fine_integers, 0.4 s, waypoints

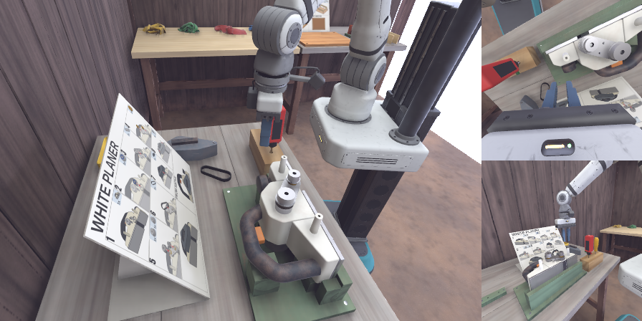R 389 361 206, -1 0 -100, 7 100 0, 18. Base. Camera 444 856 537, 0 -78 -63, -100 -3 4
38905,36097,20650,-1051,-31326,-52,1769,0,0,0

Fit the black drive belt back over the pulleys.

42536,32468,18127,10356,-29622,7,1769,-8,1,0
